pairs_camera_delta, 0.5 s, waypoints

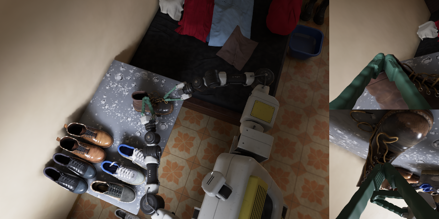R 12 -74 1547, -78 29 55, 39 92 7, 0. L -115 -64 1491, -18 -92 34, 72 12 69, 0. Camera 1540, -4 -38 -93

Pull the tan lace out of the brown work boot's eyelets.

R: position x=+0 y=+0 z=+1 rotation rx=-0.1 ry=+0.0 rz=+0.0 grip=+1 | L: position x=-1 y=-1 z=+1 grip=+1
